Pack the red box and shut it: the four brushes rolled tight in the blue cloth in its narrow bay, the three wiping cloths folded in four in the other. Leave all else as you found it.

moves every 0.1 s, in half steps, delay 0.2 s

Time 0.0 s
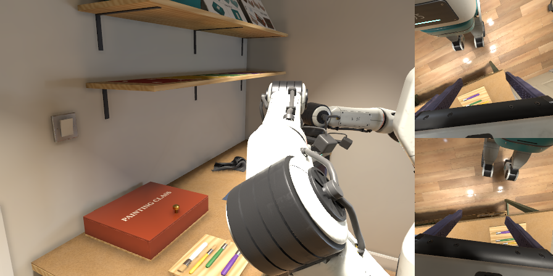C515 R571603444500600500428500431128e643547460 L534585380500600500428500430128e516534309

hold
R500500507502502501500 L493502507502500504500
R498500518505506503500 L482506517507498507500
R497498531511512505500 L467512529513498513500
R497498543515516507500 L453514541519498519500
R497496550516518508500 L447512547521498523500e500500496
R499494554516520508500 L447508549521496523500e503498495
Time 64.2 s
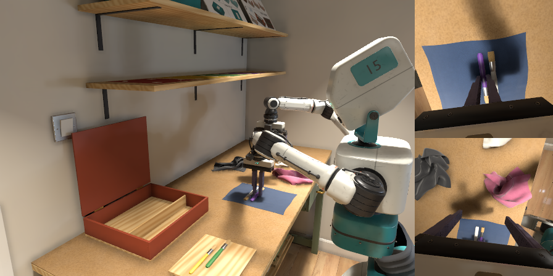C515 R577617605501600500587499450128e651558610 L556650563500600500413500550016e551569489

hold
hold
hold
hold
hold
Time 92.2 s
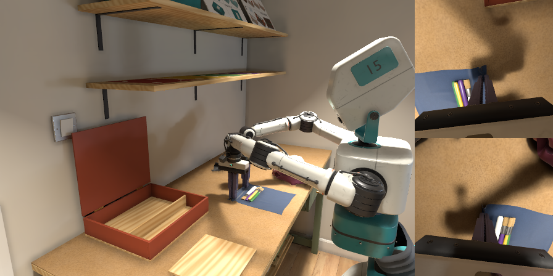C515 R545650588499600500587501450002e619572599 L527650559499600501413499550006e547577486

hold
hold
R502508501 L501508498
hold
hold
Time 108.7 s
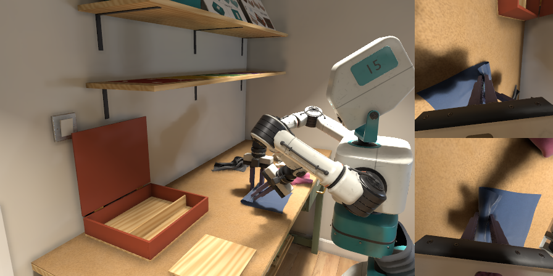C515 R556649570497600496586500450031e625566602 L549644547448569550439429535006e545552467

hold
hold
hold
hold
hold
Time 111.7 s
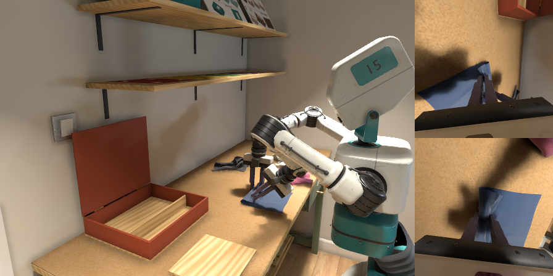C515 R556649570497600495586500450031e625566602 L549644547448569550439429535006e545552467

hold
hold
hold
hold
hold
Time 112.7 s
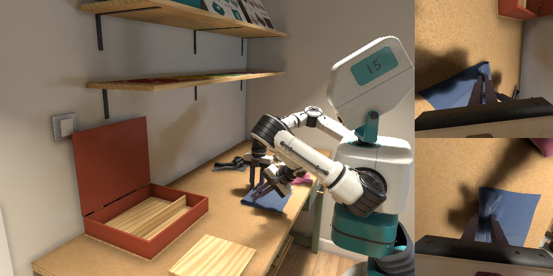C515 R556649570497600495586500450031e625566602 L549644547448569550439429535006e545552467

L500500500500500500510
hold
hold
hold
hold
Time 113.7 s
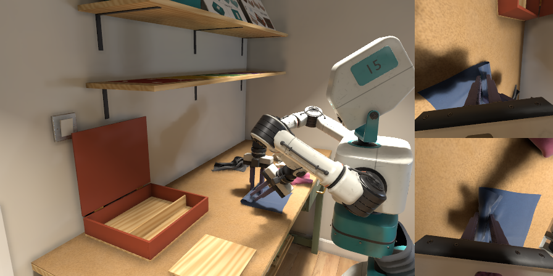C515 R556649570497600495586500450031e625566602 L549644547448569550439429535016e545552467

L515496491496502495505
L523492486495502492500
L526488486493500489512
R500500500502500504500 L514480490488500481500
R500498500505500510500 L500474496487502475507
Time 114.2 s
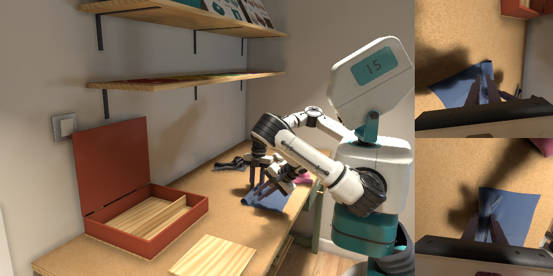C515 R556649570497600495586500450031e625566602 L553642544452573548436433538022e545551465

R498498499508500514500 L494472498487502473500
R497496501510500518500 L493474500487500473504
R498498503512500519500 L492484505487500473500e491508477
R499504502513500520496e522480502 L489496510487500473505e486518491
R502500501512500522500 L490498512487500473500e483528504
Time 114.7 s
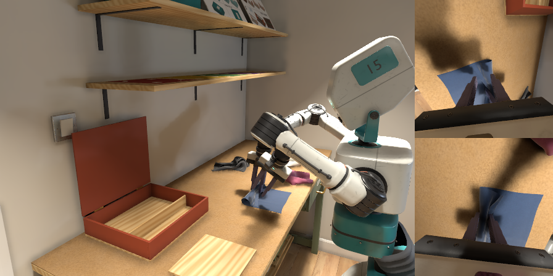C515 R556647570485599502586514450027e629563603 L553635543471587539423454545039e543548455

R502500501510500521496 L488500511487500473504e483530508
R502500501512500519500 L488498511487502473500
R502498501512500519496 L489498510486502474505
R503498499512500519500 L489498510486500474500
R502498501510500521496 L490498512486500474500
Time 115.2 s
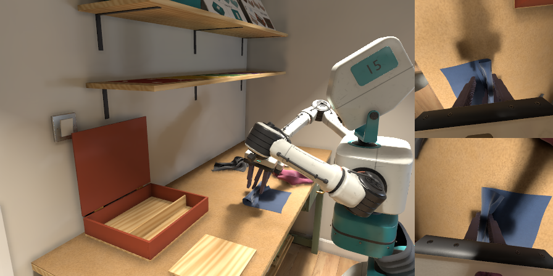C515 R556646570466593514581536453020e634559604 L550635546495596526415482550053e539556455

R500498500510500521500 L494500513486500474500
R501498498512500519496 L496502514486500474500
R504498498512500519496 L498502515486500474500
R504498498512500519496e495500497 L499504516486500474500
R503498499510500521500 L501504517486500474500
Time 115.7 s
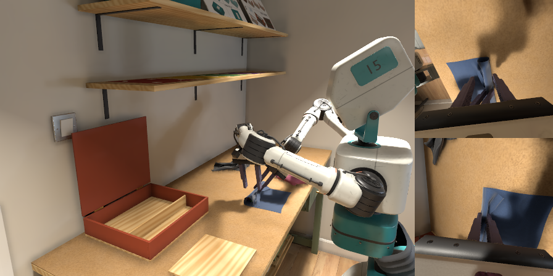C515 R557646569450583523572555458014e637558604 L548634550520597512414511550053e538565465

R504496498512500519496 L499504516487500475500
R504498498509500515500 L499502513488500481500
R501498498507500511500 L499502509491498487500
R501498498 L501500506497498493500
hold
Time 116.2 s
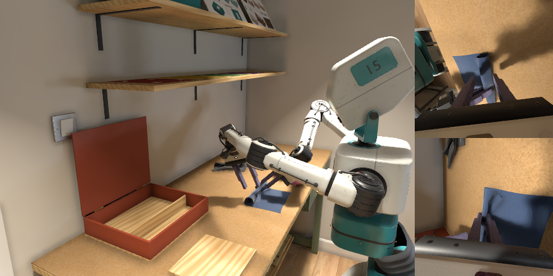C515 R557645569436571530561570464014e635559604 L548635553541591500420536548053e543575481

hold
L497500501499500502500
hold
hold
R503500499
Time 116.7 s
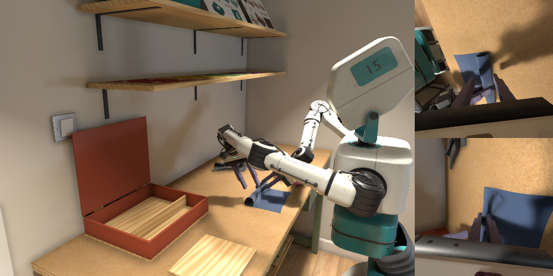C515 R558645569436570531561571465014e634560604 L548635554542591500420538547053e544577483

R506500499
R509498496501500503500
R510498495
R511500493
R511502493
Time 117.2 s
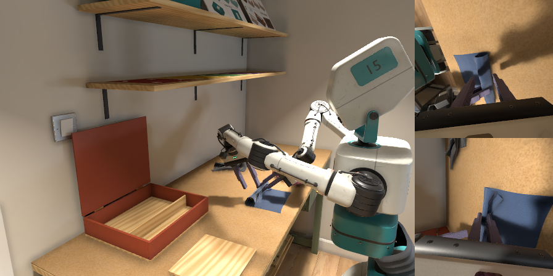C515 R559644568435569531560572465014e634560604 L548635554542591499420537547053e545577484

R511504493
R511504493
R509502494e494494494
R507502497
hold
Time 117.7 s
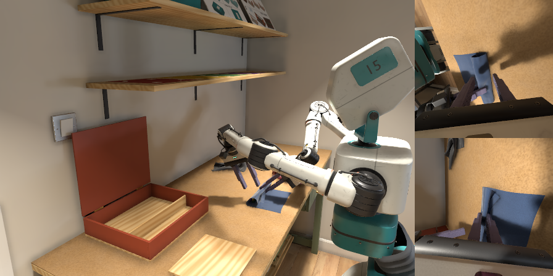C515 R562645566435569531560572465014e634560604 L548635554542591499420537547053e544577484

L500502500
hold
hold
hold
hold
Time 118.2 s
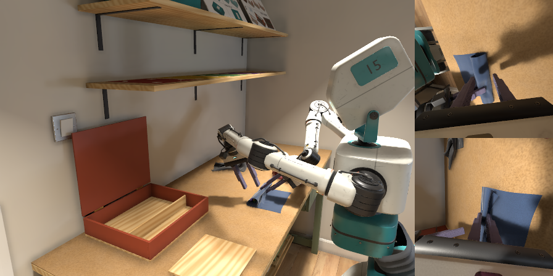C515 R563645566435569531560572465014e633560604 L548635554542591499420537547053e544577483

hold
hold
hold
hold
hold
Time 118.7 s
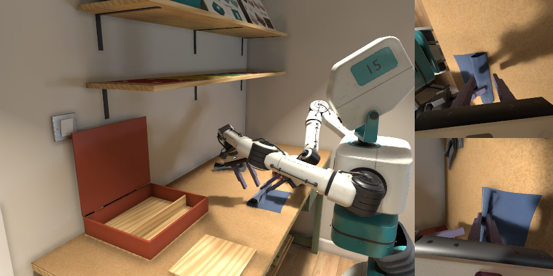C515 R563645566435569531560572465014e633560604 L548635554542591499420537547053e544577483

hold
hold
hold
hold
hold
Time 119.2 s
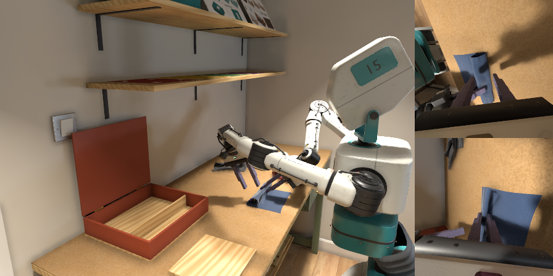C515 R563645566435569531560572465014e633560604 L548635554542591499420537547053e544577483

hold
hold
hold
hold
hold
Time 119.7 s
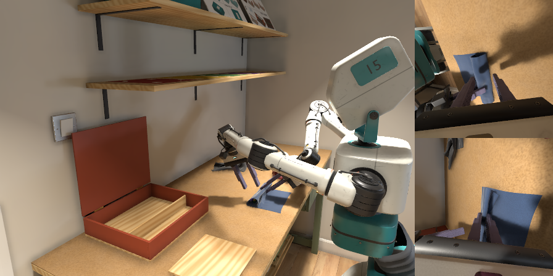C515 R563645566435569531560572465014e633560604 L548635554542591499420537547053e544577483

hold
hold
hold
hold
hold
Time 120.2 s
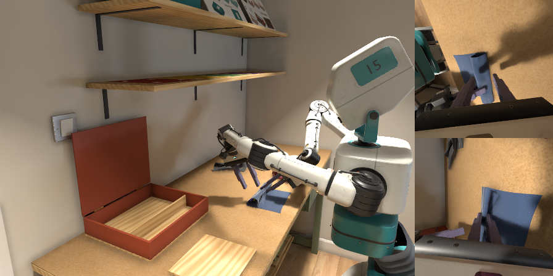C515 R563645566435569531560572465014e633560604 L548635554542591499420537547053e544577483

hold
hold
hold
hold
hold
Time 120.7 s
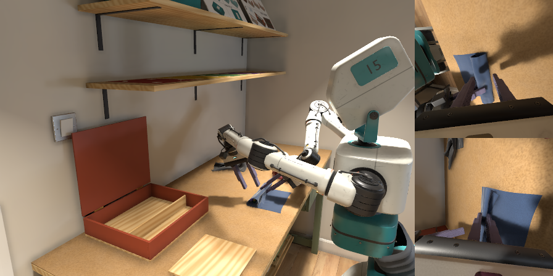C515 R563645566435569531560572465014e633560604 L548635554542591499420537547053e544577483

hold
hold
hold
hold
hold
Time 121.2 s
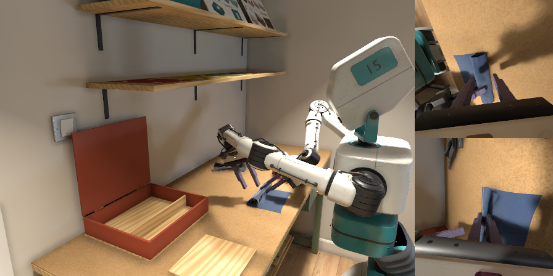C515 R563645566435569531560572465014e633560604 L548635554542591499420537547053e544577483

hold
hold
hold
hold
hold
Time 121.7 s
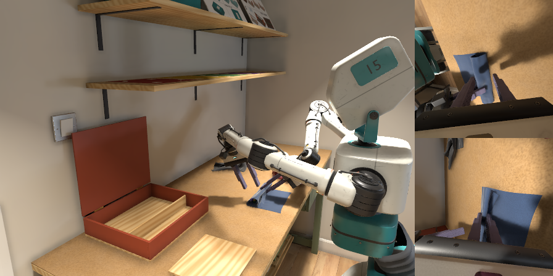C515 R563645566435569531560572465014e633560604 L548635554542591499420537547053e544577483

hold
hold
hold
hold
hold
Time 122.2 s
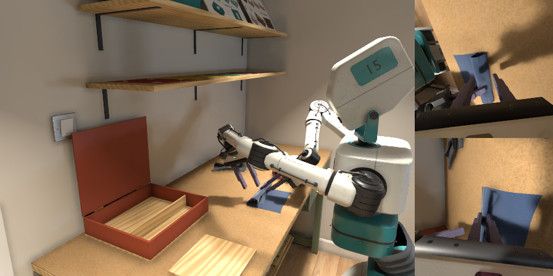C515 R563645566435569531560572465014e633560604 L548635554542591499420537547053e544577483

hold
hold
hold
hold
hold
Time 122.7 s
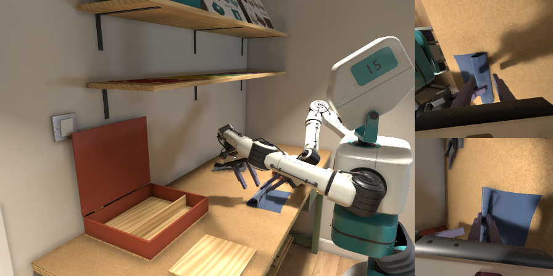C515 R563645566435569531560572465014e633560604 L548635554542591499420537547053e544577483

hold
hold
hold
hold
hold
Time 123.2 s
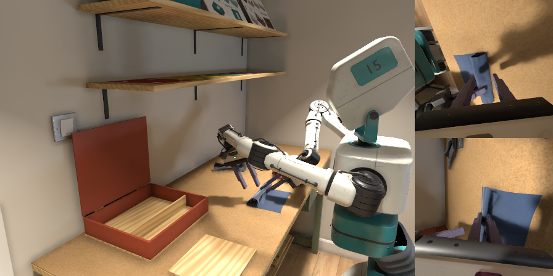C515 R563645566435569531560572465014e633560604 L548635554542591499420537547053e544577483

hold
hold
hold
hold
hold
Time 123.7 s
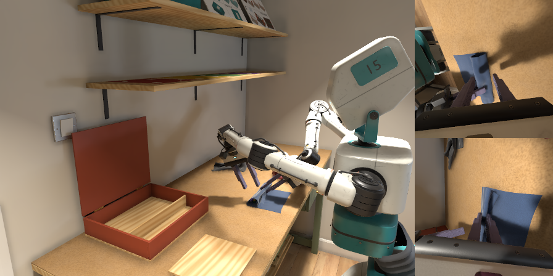C515 R563645566435569531560572465014e633560604 L548635554542591499420537547053e544577483

hold
hold
hold
hold
hold
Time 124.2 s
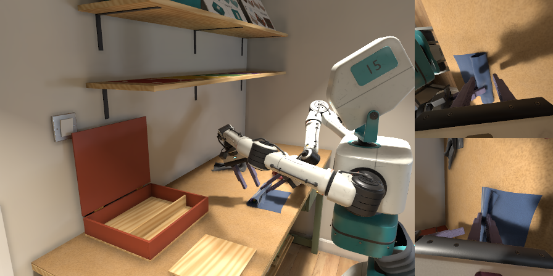C515 R563645566435569531560572465014e633560604 L548635554542591499420537547053e544577483

hold
hold
hold
hold
hold
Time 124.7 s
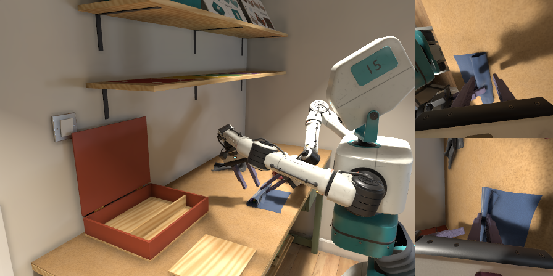C515 R563645566435569531560572465014e633560604 L548635554542591499420537547053e544577483

hold
hold
hold
hold
hold
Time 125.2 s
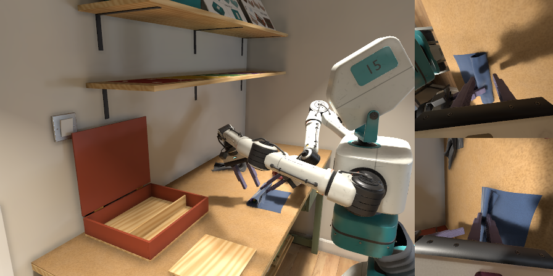C515 R563645566435569531560572465014e633560604 L548635554542591499420537547053e544577483

hold
hold
hold
hold
hold
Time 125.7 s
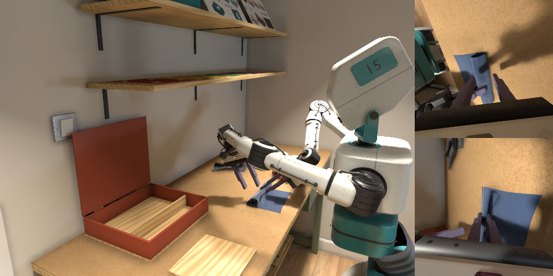C515 R563645566435569531560572465014e633560604 L548635554542591499420537547053e544577483

hold
hold
hold
hold
hold
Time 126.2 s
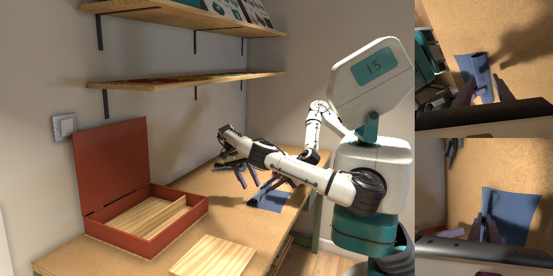C515 R563645566435569531560572465014e633560604 L548635554542591499420537547053e544577483

hold
hold
L506502502501500503503
L512506503502500508510
L517510504505500515500e491474477
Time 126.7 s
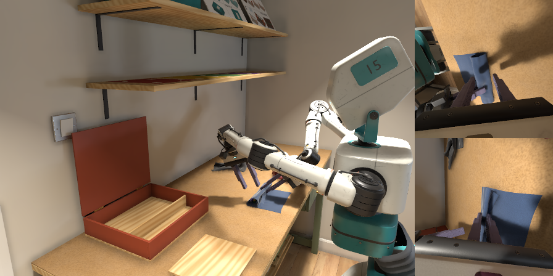C515 R563645566435569531560572465014e633560604 L548635554542591499420537547053e544577483

L521512504507502519517
L523514505507502519500
L525516506505500518500
L518518505503500514500
L512524503
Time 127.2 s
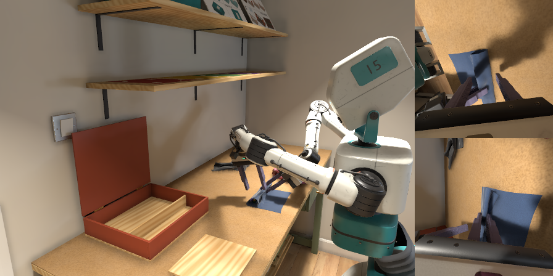C515 R563645566435569531560572465014e633560604 L553639555528596504416522549070e542571478

L508528503501500503500
L508530503
L509524501
L504518500
L500510500
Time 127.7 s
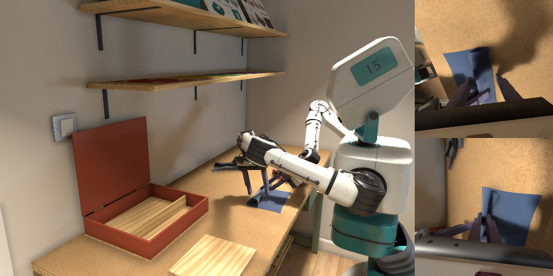C515 R563645566435569531560572465014e633560604 L557645556523597505415517549070e542571478

hold
L500500500
hold
hold
hold
